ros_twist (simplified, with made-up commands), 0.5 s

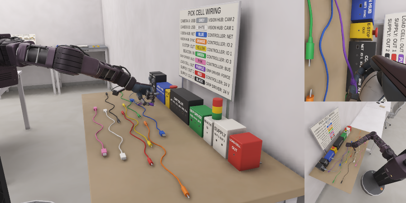R 368 -607 75, -17 -68 -72, 97 -25 0, 3, tips 15 26 91, 16 46 92, 5 38 53, -9 35 47, -18 34 43. Base. Camera -529 -1134 417, 82 48 -30, 50 -87 -2

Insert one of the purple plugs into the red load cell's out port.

twist: {linear: {x: -0.144, y: 0.041, z: 0.003}, angular: {x: -0.01, y: 0.01, z: 1.07}}
gripper: {position: 0.000}
thumb: {thumb_x: 0.000, thumb_y: 0.000, thumb_z: 0.000}
index: {index_x: 0.000, index_y: 0.000, index_z: 0.000}
middle: {middle_x: 0.000, middle_y: 0.000, middle_z: 0.000}
ring: {ring_x: 0.000, ring_y: 0.000, ring_z: 0.000}
little: {little_x: 0.000, little_y: 0.000, little_z: 0.000}
cmd_vel: {linear: {x: 0.000, y: 0.000}, angular: {z: 0.000}}
